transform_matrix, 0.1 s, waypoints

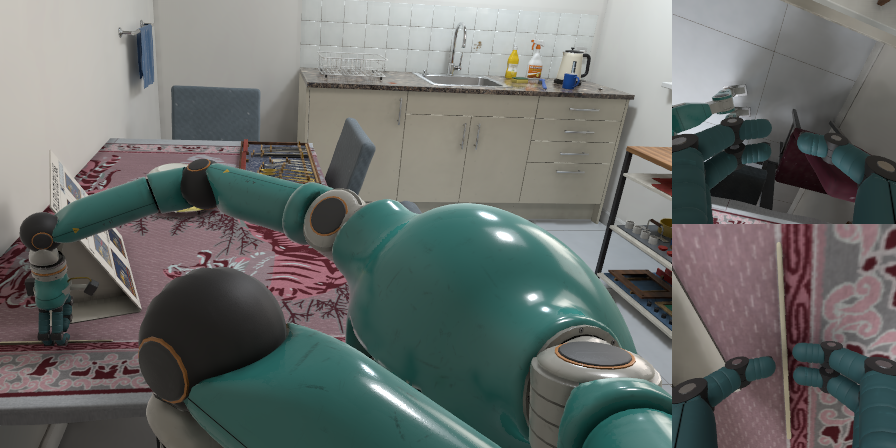R 489 -609 18, -4 -9 -100, 35 93 -9, 14, tips 0 -16 129, 12 15 131, -12 15 131. L 430 241 289, 0 0 -100, 100 -9 0, 21, tips 0 20 130, 12 -18 130, -12 -18 130. Base. Camera 500 479 690, -46 -80 -38, -88 47 6
right matrix: -0.938 0.345 -0.035 0.489 0.347 0.934 -0.086 -0.609 0.003 -0.093 -0.996 0.018; gripper: 0.014; thumb: 0.000 -0.016 0.129; index: 0.012 0.015 0.131; middle: -0.012 0.015 0.131
left matrix: 0.087 0.996 0.000 0.430 0.996 -0.087 0.005 0.241 0.005 0.000 -1.000 0.289; gripper: 0.021; thumb: 0.000 0.020 0.130; index: 0.012 -0.018 0.130; middle: -0.012 -0.018 0.130
base: 0.000 0.000 0.000

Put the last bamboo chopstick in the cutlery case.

right matrix: -0.940 0.340 -0.030 0.492 0.341 0.937 -0.077 -0.611 0.002 -0.083 -0.997 0.013; gripper: 0.013; middle: -0.012 0.015 0.130
left matrix: 0.085 0.996 0.001 0.430 0.996 -0.085 0.003 0.241 0.003 0.000 -1.000 0.289; gripper: 0.022; thumb: 0.000 0.021 0.130; index: 0.012 -0.018 0.131; middle: -0.012 -0.019 0.131
base: 0.001 0.000 0.000
